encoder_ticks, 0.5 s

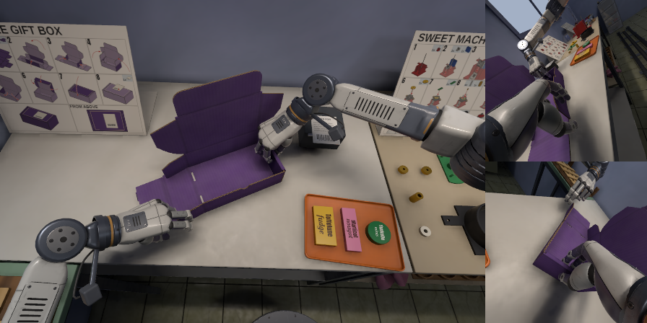R joints 83 26 -94 62 123 -64 -71, 619 -85 52, 1 1 -100, -11 99 1, 3, tips 15 37 124, 24 55 125, 1 55 124, -10 42 56, -22 42 51. L joints 34 55 -37 96 113 -67 -68, 495 207 50, 4 -34 -94, -9 93 -35, 47, tips 15 -16 125, 24 -77 125, 6 -78 125, -10 -40 66, -22 -39 60. Torso joints 659. Camera 314 118 631, 47 -18 -87, -31 -95 3
2991,2349,974,2756,3452,1317,1236,3,15,37,124,24,55,125,1,55,124,-10,42,56,-22,42,51,2438,2669,1624,3137,3333,1283,1279,47,15,-16,125,24,-77,125,6,-78,125,-10,-40,66,-22,-39,60,659

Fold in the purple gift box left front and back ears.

2977,2342,971,2741,3451,1320,1226,0,20,72,106,20,38,117,5,39,116,-11,42,56,-22,42,51,2559,2549,1581,2936,3300,1217,1236,47,15,-15,124,24,-77,125,7,-78,126,-10,-40,65,-22,-39,60,659
